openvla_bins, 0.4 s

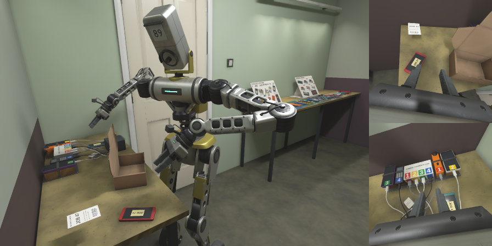R -580 15 1252, -60 78 -16, -52 -23 82, 26. L -99 160 752, -73 69 4, -22 -28 93, 46. Base. Camera 523, -3 -96 -29

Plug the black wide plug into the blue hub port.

done
